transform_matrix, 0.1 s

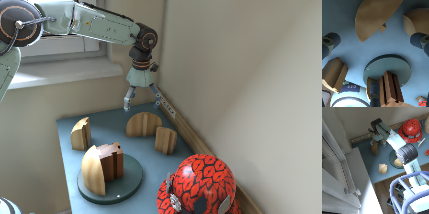R 463 -222 180, -2 0 -100, -58 -81 1, 109, tips 0 -63 147, 54 31 147, -55 31 147. Base. Camera -171 -589 685, 75 33 -57, 45 -89 9
matrix: 0.812 -0.584 -0.016 0.463 -0.584 -0.812 0.000 -0.222 -0.013 0.009 -1.000 0.180; gripper: 0.109; thumb: 0.000 -0.063 0.147; index: 0.054 0.031 0.147; middle: -0.055 0.031 0.147
base: 0.000 0.000 0.000

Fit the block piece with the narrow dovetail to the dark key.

matrix: 0.667 -0.745 -0.006 0.498 -0.745 -0.667 -0.001 -0.223 -0.003 0.006 -1.000 0.166; gripper: 0.110; index: 0.054 0.032 0.147; middle: -0.055 0.032 0.147
